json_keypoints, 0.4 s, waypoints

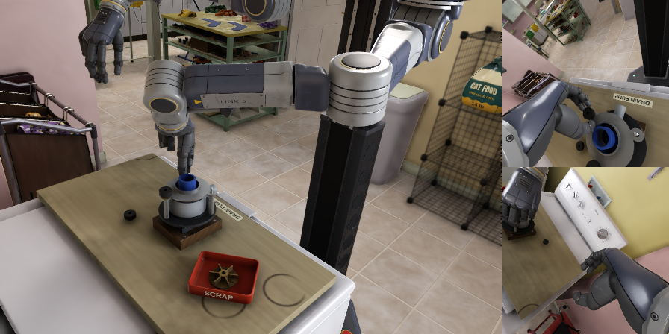R 485 -323 273, 0 0 -100, 88 47 0, 46, tips 15 17 124, 23 77 125, 6 77 125, -10 40 66, -22 39 59. L 478 -44 145, 0 1 -100, 68 74 1, 27, tips 14 -26 124, 24 -68 125, 6 -67 126, -10 -43 56, -22 -42 51. Base. Camera 913 550 567, -64 -59 -49, -71 70 7
{"right": {"points": [484.5, -323.5, 392.7, 455.8, -338.7, 272.6, 513.6, -307.9, 272.7], "thumb": [15.1, 16.6, 124.2], "index": [23.4, 77.2, 125.1], "middle": [6.0, 77.1, 124.9], "ring": [-9.8, 40.4, 66.0], "little": [-21.6, 38.7, 59.5]}, "left": {"points": [477.4, -45.2, 265.4, 493.3, -27.1, 145.5, 461.8, -61.6, 145.2], "thumb": [14.2, -25.6, 124.4], "index": [23.7, -67.9, 125.5], "middle": [6.3, -66.6, 125.7], "ring": [-10.2, -42.6, 56.2], "little": [-22.0, -42.2, 50.8]}, "base": [0.0, 0.0, 0.000]}

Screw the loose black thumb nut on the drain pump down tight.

{"right": {"points": [484.1, -324.3, 392.6, 455.1, -339.6, 272.6, 513.4, -308.7, 272.7], "thumb": [15.3, 16.5, 124.2], "index": [23.4, 75.8, 124.5], "middle": [6.0, 77.9, 124.8], "ring": [-9.9, 40.3, 65.5], "little": [-21.1, 38.8, 58.6]}, "left": {"points": [475.7, -45.4, 268.9, 475.1, -21.6, 148.9, 477.7, -69.5, 148.9], "thumb": [14.6, -25.3, 124.5], "index": [23.7, -68.4, 125.5], "middle": [6.3, -68.1, 125.7], "ring": [-10.5, -41.5, 57.3], "little": [-22.0, -40.2, 53.8]}, "base": [0.3, 0.4, 0.000]}
